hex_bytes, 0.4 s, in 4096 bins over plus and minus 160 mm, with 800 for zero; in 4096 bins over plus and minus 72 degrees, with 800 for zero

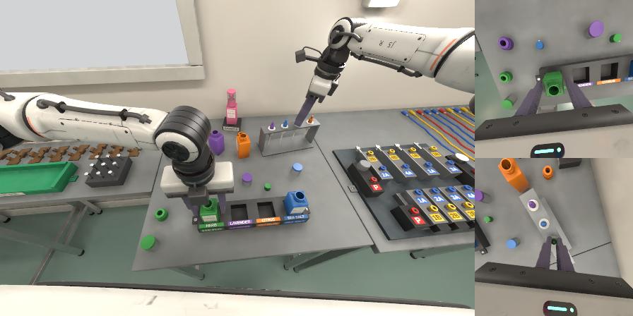R 223 360 478, -13 99 6, 41 0 91, 13. L -73 410 170, 0 100 0, 100 0 9, 58. Base. Camera 485, 0 77 64, 100 0 0

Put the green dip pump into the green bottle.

8447FD63F800800800EF58207FC65E7FD8007F28BA800800800
